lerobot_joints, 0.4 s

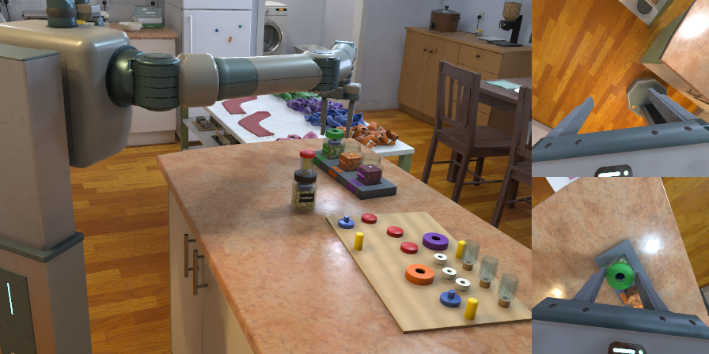R joints 90 39 -90 51 -90 89 3, 763 -447 109, -1 0 -100, 16 -99 0, 69. L joints -27 130 40 123 123 -77 52, 458 312 305, 0 0 -100, 0 -100 0, 128. Torso joints 763. Base. Camera -928 -935 668, 85 36 -39, 41 -91 5
{"right_j1.pos": 89.5, "right_j2.pos": 39.1, "right_j3.pos": -90.5, "right_j4.pos": 51.2, "right_j5.pos": -90.0, "right_j6.pos": 89.3, "right_j7.pos": 3.1, "right_grip.pos": 54, "left_j1.pos": -27.1, "left_j2.pos": 129.8, "left_j3.pos": 40.2, "left_j4.pos": 122.6, "left_j5.pos": 122.9, "left_j6.pos": -76.6, "left_j7.pos": 51.6, "left_grip.pos": 100, "t1.pos": 763.1, "forward.pos": 0.0, "left.pos": 0.0, "turn_left.pos": 0.0}

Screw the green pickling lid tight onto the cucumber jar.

{"right_j1.pos": 89.3, "right_j2.pos": 39.2, "right_j3.pos": -89.8, "right_j4.pos": 51.0, "right_j5.pos": -90.1, "right_j6.pos": 89.4, "right_j7.pos": -57.5, "right_grip.pos": 54, "left_j1.pos": -27.1, "left_j2.pos": 129.8, "left_j3.pos": 40.2, "left_j4.pos": 122.6, "left_j5.pos": 122.9, "left_j6.pos": -76.6, "left_j7.pos": 51.6, "left_grip.pos": 100, "t1.pos": 763.1, "forward.pos": 0.0, "left.pos": 0.0, "turn_left.pos": 0.0}
